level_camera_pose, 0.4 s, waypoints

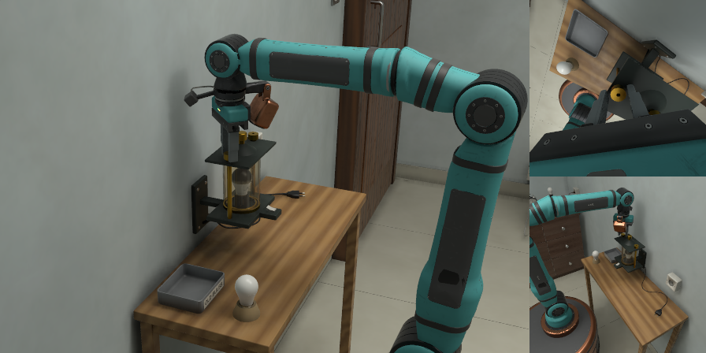R -72 629 1511, 0 100 0, -38 0 92, 34. Camera 1662, 1 41 91, 100 -1 0
R482657628500600500462500592034

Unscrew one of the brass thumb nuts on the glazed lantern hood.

R482657628500600500455500589000
